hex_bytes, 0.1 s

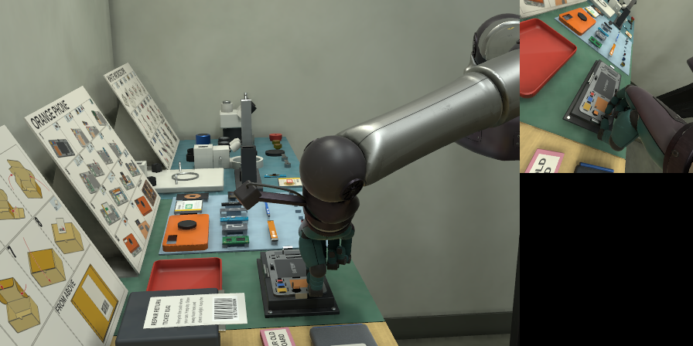R 68 381 790, 0 100 0, 3 0 100, 4, tips 17 31 107, 18 58 109, 7 44 69, -10 41 61, -21 40 55. Base. Camera 406, -1 25 97, 100 2 0

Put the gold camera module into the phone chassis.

800800800800800800F0E8008008008008008008007F380E8007F380F800800800800800800
